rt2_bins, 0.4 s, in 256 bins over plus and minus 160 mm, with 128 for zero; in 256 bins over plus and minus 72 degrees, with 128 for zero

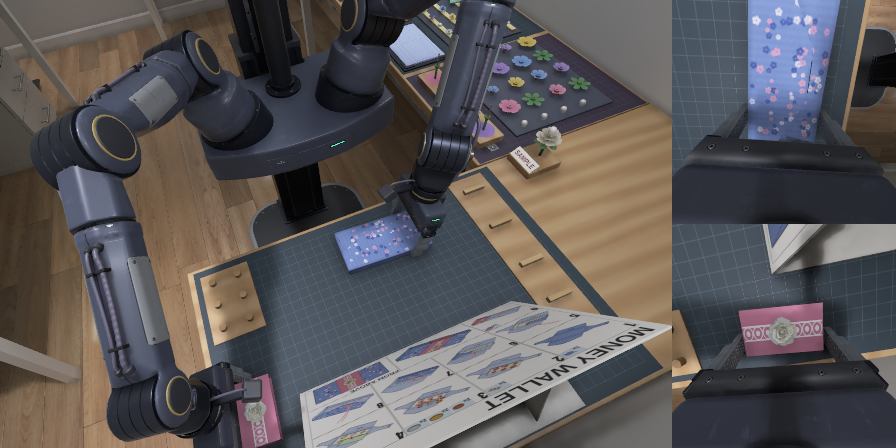R 643 -290 16, 3 26 -97, 100 -10 0, 110. L 431 109 17, -1 -21 -98, -100 6 0, 96. Base. Camera 799 -152 694, -54 16 -82, 38 92 -7

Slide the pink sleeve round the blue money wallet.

0 128 128 128 128 128 128 14 128 128 128 128 128 128 46 128 128 128
